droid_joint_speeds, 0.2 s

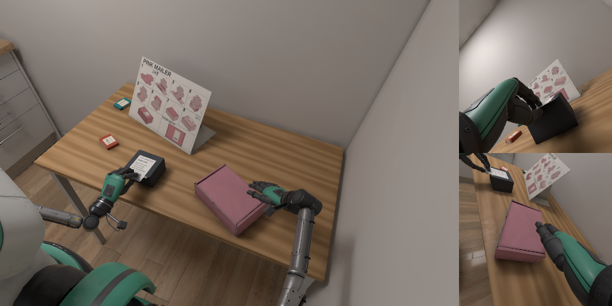R joints 40 62 -34 78 98 -69 -42, 507 -369 127, -10 11 -99, 72 69 1, 29, tips 55 104 74, 27 143 97, 4 153 102, -17 145 97, -40 123 85. L joints 37 47 -90 107 -66 -77 118, 479 136 80, 87 0 -49, -49 -2 -87, 2, tips 15 -36 125, 21 -52 126, 4 -54 125, -13 -51 122, -28 -51 109. Torso joints 357. Base. Camera 7 -389 937, 64 20 -74, 37 -93 6

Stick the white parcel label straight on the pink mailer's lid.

[0.01, -0.01, 0.00, -0.01, 0.00, 0.00, 0.00, 0.70, 0.000, 0.000, 0.000, 0.000, 0.000, 0.000, 0.000, 0.000, 0.000, 0.000, 0.000, 0.000, 0.000, 0.000, 0.000, 0.00, 0.00, 0.00, 0.00, 0.00, 0.00, 0.00, 0.99, 0.004, -0.044, -0.020, 0.000, 0.018, -0.011, -0.002, 0.009, -0.007, 0.000, 0.000, 0.000, 0.000, 0.000, 0.000, 0.000, 0.000, 0.000, 0.00]
